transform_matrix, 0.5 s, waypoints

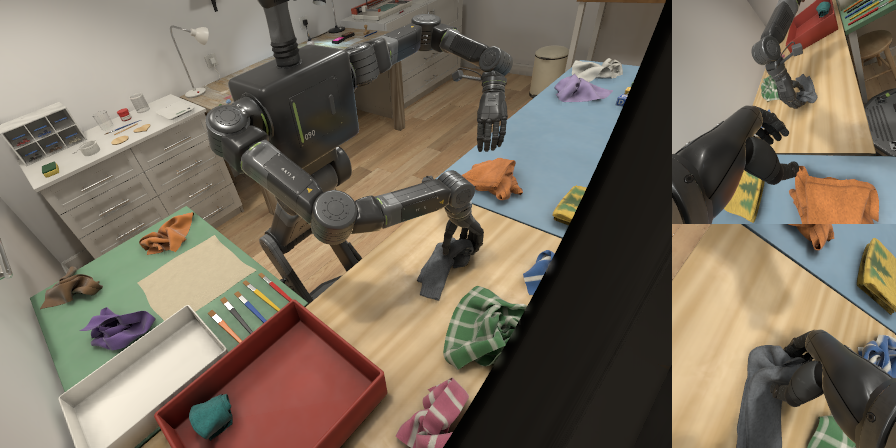R 413 107 827, -8 -40 -91, 19 89 -41, 35, tips 15 22 124, 21 72 125, 4 72 125, -12 73 122, -28 75 109. L 331 374 1002, 4 -7 -100, -47 88 -8, 44, tips 15 -17 124, 21 -76 126, 4 -77 125, -13 -77 122, -28 -79 109. Base. Camera 843 -561 1619, -63 44 -64, 68 72 -17
right matrix: -0.978 0.191 -0.085 0.413 0.209 0.890 -0.405 0.107 -0.002 -0.414 -0.910 0.827; gripper: 0.035; thumb: 0.015 0.022 0.124; index: 0.021 0.072 0.125; middle: 0.004 0.072 0.125; ring: -0.012 0.073 0.122; little: -0.028 0.075 0.109
left matrix: -0.881 -0.471 0.040 0.331 -0.473 0.878 -0.073 0.374 -0.001 -0.084 -0.996 1.002; gripper: 0.044; thumb: 0.015 -0.017 0.124; index: 0.021 -0.076 0.126; middle: 0.004 -0.077 0.125; ring: -0.013 -0.077 0.122; little: -0.028 -0.079 0.109
base: 0.000 0.000 0.000

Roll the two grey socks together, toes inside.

right matrix: -0.978 0.196 -0.075 0.414 0.210 0.910 -0.359 0.112 -0.002 -0.367 -0.930 0.829; gripper: 0.047; thumb: 0.015 0.014 0.124; index: 0.021 0.079 0.125; middle: 0.004 0.080 0.125; ring: -0.012 0.080 0.122; little: -0.028 0.082 0.109
